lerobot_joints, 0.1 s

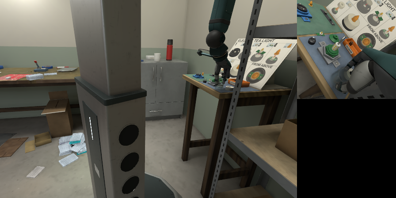R joints 9 86 102 -44 0, 503 -56 842, 0 0 -100, 99 -16 0, 22, tips 15 21 125, 15 72 126, 6 43 74. Torso joints 936. Base. Camera -270 -431 1034, 58 73 -36, 79 -61 2
{"j1.pos": 9.1, "j2.pos": 85.9, "j3.pos": 101.5, "j4.pos": -44.5, "j5.pos": -0.1, "grip.pos": 23, "thumb_x.pos": 15.0, "thumb_y.pos": 20.8, "thumb_z.pos": 124.8, "index_x.pos": 15.0, "index_y.pos": 72.4, "index_z.pos": 125.5, "middle_x.pos": 6.5, "middle_y.pos": 43.3, "middle_z.pos": 74.2, "t1.pos": 935.8, "forward.pos": 0.0, "left.pos": 0.0, "turn_left.pos": 0.0}

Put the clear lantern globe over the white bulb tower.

{"j1.pos": 9.2, "j2.pos": 85.9, "j3.pos": 101.5, "j4.pos": -44.5, "j5.pos": -0.1, "grip.pos": 7, "thumb_x.pos": 15.5, "thumb_y.pos": 26.7, "thumb_z.pos": 123.2, "index_x.pos": 15.5, "index_y.pos": 66.5, "index_z.pos": 124.0, "middle_x.pos": 6.5, "middle_y.pos": 43.3, "middle_z.pos": 72.2, "t1.pos": 935.8, "forward.pos": 0.0, "left.pos": 0.0, "turn_left.pos": 0.0}
